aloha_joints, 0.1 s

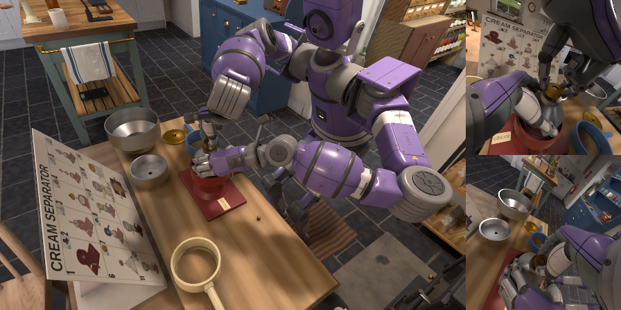R joints 151 -20 -131 41 127 -115 146, 543 26 218, 0 -1 -100, -23 -97 1, 23, tips 14 27 124, 24 64 126, 6 66 126, -10 44 55. L joints 110 56 -80 119 58 -35 93, 542 31 161, 0 -79 -62, -100 0 -1, 83, tips 15 3 125, 22 -93 126, 4 -96 125, -12 -92 122. Torso joints 337. Base. Camera 788 495 667, -41 -60 -69, -84 54 4
[1.912, 0.973, -1.402, 2.071, 1.020, -0.613, 1.622, 0.86, 0.015, 0.003, 0.125, 0.022, -0.093, 0.126, 0.004, -0.096, 0.125, -0.012, -0.092, 0.122, 2.641, -0.348, -2.292, 0.708, 2.209, -2.015, 2.555, 0.24, 0.014, 0.027, 0.124, 0.024, 0.064, 0.126, 0.006, 0.066, 0.126, -0.010, 0.044, 0.055, 0.337, 0.000, 0.000, 0.000]

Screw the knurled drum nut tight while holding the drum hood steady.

[1.912, 0.972, -1.403, 2.069, 1.024, -0.614, 1.620, 0.71, 0.014, -0.015, 0.127, 0.020, -0.085, 0.127, 0.004, -0.090, 0.125, -0.013, -0.088, 0.122, 2.681, -0.308, -2.250, 0.834, 2.152, -1.949, 2.498, 0.25, 0.014, 0.026, 0.124, 0.024, 0.065, 0.126, 0.006, 0.067, 0.125, -0.010, 0.044, 0.055, 0.337, 0.000, 0.000, 0.000]
